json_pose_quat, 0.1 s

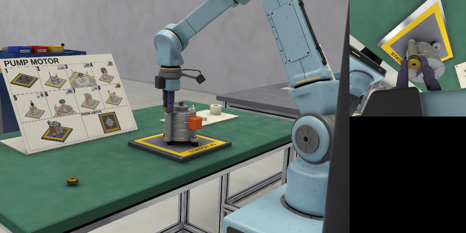R 509 50 137, 0 0 -100, 92 -38 0, 24. Camera -304 899 382, 66 -71 -23, -73 -69 2
{"arm": {"position": [0.509, 0.050, 0.137], "rotation": [0.001, -0.832, -0.555, 0.002], "gripper": 0.024}}

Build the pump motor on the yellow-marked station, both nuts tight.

{"arm": {"position": [0.513, 0.055, 0.137], "rotation": [0.001, -0.938, -0.346, 0.002], "gripper": 0.016}}
